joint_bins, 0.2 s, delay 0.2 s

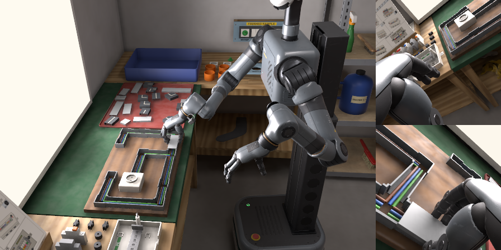R joints 36 14 -60 93 2 -88 77, 549 48 851, 0 1 -100, 99 -16 0, 35, tips 17 18 123, 26 69 125, 6 70 124, -14 43 57. L joints -25 29 55 140 65 -99 -10, 297 504 1024, 0 0 -100, -100 0 0, 96, tips 17 13 122, 29 -106 123, 6 -107 125, -18 -107 121. Torso joints 674. Base. Camera 490 1463 1839, -1 -84 -54, -100 3 -4

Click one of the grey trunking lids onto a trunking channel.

127 127 127 122 127 133 129 53 128 128 127 128 128 128 128 128 128 128 128 128 129 129 126 127 127 128 129 255 128 128 128 128 128 128 128 128 128 128 128 128 128 128 128 128
